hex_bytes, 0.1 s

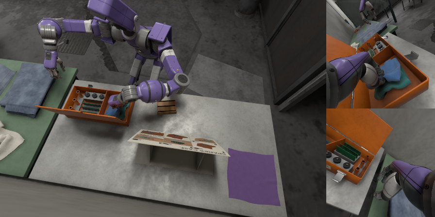R -596 802 651, 0 100 0, -22 0 -98, 36, tips 15 21 124, 24 73 125, 6 72 125, -10 41 66. L -252 890 477, -1 100 0, 98 1 -20, 0, tips 14 -37 125, 23 -50 126, 6 -51 125, -10 -43 56. Base. Camera 955, 1 89 46, 100 -1 0

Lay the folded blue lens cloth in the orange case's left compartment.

8008008008008008009FD8008008008008008008008008008008008007F481A8118008007F2FFF800800800800800800800800800800800800800800800
